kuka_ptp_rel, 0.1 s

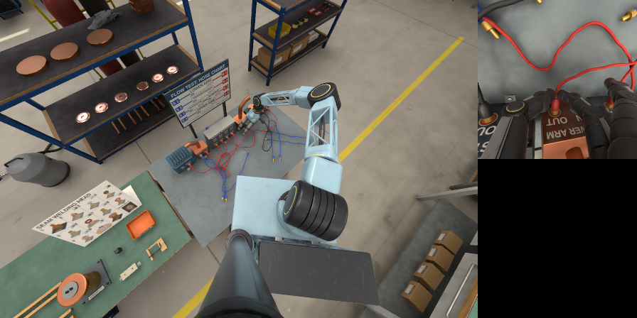R joints 18 95 49 72 -63 45 -97, 762 191 60, -11 21 -97, -72 65 22, 1, tips 0 -15 177, 30 94 176, 0 10 179, -30 94 176. Torso joints 903. Base. Head 5 68. Camera -2 209 1180, 38 4 -92, 10 -100 0

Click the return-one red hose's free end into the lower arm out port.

PTP_REL {A1 0.07, A2 -0.15, A3 0.00, A4 0.20, A5 0.02, A6 -0.01, A7 0.07}
GRIP(0.0)
SET_middle({middle_x 0.0, middle_y 1.2, middle_z 0.4})
